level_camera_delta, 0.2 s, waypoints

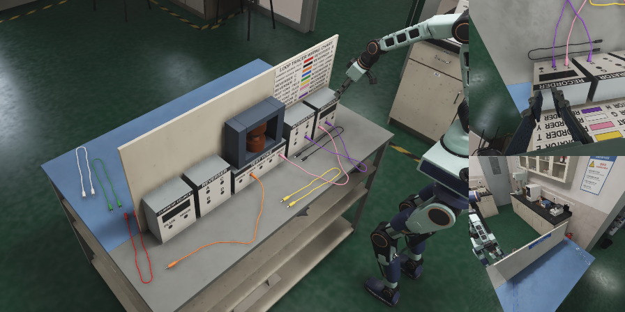R 476 1047 1477, -31 92 24, -64 -2 -77, 24. Base. Camera 2096, 0 70 71, 100 0 0

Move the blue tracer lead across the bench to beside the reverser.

R515498557504496507500 B500500500
